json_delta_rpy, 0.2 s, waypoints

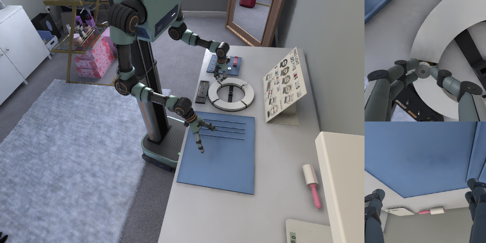R 471 -290 137, 55 0 -83, 0 100 0, 126, tips 0 -75 146, 12 74 147, -12 74 147. L 326 263 65, -3 2 -100, 91 -42 -4, 17, tips 0 16 145, 12 -17 147, -12 -19 146. Base. Camera 736 -923 1121, -35 54 -77, 89 46 -8

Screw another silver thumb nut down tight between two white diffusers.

{"right": {"position": {"x": -0.3, "y": -0.2, "z": 0.1}, "thumb": {"thumb_x": 0.0, "thumb_y": 0.1, "thumb_z": 0.0}, "index": {"index_x": 0.0, "index_y": -0.1, "index_z": 0.0}, "middle": {"middle_x": 0.0, "middle_y": -0.1, "middle_z": 0.0}}, "left": {"position": {"x": 0.1, "y": 0.1, "z": -6.0}, "grip": 0.01, "thumb": {"thumb_x": 0.0, "thumb_y": -8.2, "thumb_z": -3.0}, "index": {"index_x": 0.0, "index_y": 7.2, "index_z": -2.2}, "middle": {"middle_x": 0.0, "middle_y": 6.2, "middle_z": -2.0}}}
